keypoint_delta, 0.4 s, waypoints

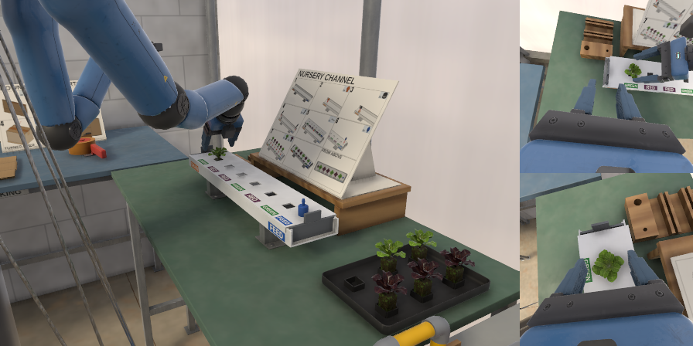R -132 319 1211, -28 78 57, 90 0 44, 74. L -279 197 1266, 59 77 25, 40 -1 -92, 38. Base. Camera 1321, -1 33 95, 100 2 0

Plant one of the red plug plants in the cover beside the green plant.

R524467438514500522525501495 L500500500 B500500500
